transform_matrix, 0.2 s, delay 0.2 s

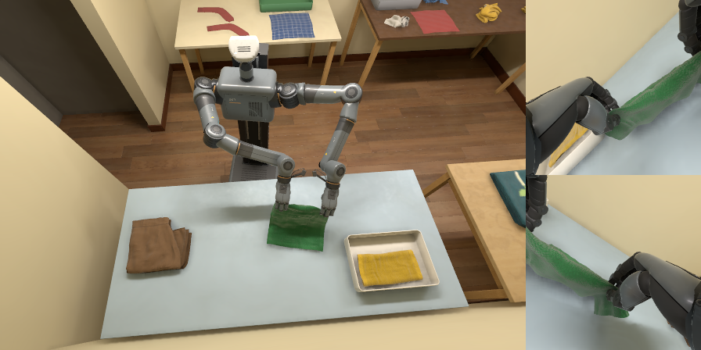R 579 229 163, 16 0 -99, 98 -7 16, 2, tips 18 41 121, 25 60 124, 6 60 123, -13 57 121. L 589 420 165, 17 -1 -99, -98 5 -17, 2, tips 17 -41 122, 25 -60 124, 6 -60 124, -13 -56 121. Base. Camera 1033 169 1329, -47 -4 -88, -9 100 0
right matrix: 0.069 0.984 0.164 0.579 0.998 -0.070 0.000 0.229 0.011 0.163 -0.986 0.163; gripper: 0.002; thumb: 0.018 0.041 0.121; index: 0.025 0.060 0.124; middle: 0.006 0.060 0.123; ring: -0.013 0.057 0.121
left matrix: -0.050 -0.985 0.166 0.589 -0.999 0.049 -0.010 0.420 0.001 -0.167 -0.986 0.165; gripper: 0.002; thumb: 0.017 -0.041 0.122; index: 0.025 -0.060 0.124; middle: 0.006 -0.060 0.124; ring: -0.013 -0.056 0.121
base: 0.000 0.000 0.000

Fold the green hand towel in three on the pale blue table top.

right matrix: 0.036 0.962 0.269 0.582 0.999 -0.038 0.000 0.205 0.010 0.269 -0.963 0.238; gripper: 0.000; thumb: 0.019 0.048 0.118; index: 0.025 0.054 0.122; middle: 0.006 0.057 0.122; ring: -0.014 0.058 0.121
left matrix: -0.019 -0.963 0.268 0.588 -1.000 0.018 -0.003 0.396 -0.002 -0.268 -0.963 0.241; gripper: 0.000; thumb: 0.018 -0.051 0.119; index: 0.024 -0.052 0.122; middle: 0.006 -0.056 0.123; ring: -0.013 -0.055 0.121
